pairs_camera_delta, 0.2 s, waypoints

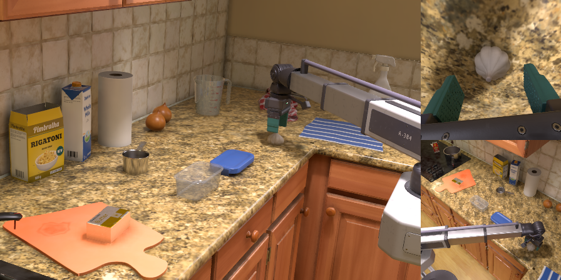R 232 -50 2069, -7 95 31, -43 25 -87, 80. Base. Camera 649, 7 -95 -31

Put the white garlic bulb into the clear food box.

position x=-2 y=+27 z=+9 | base forward=+0 left=+0 turn_left=+0.0
